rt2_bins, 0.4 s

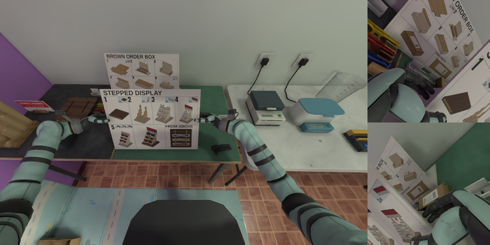R 514 -55 879, -1 100 0, 87 1 -50, 35, tips 13 13 105, 18 61 106, 4 61 105. L 511 339 876, 0 -100 0, -87 0 50, 34, tips 13 -15 104, 18 -61 105, 4 -62 105. Base. Head 0 45. Camera 152 1 1339, 59 0 -81, 0 -100 0

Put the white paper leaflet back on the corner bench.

0 128 125 128 128 128 128 144 128 129 128 128 128 128 128 128 128 128 131 128 128 128 128 145 128 128 128 127 128 128 128 128 128 128 128 128 128 128
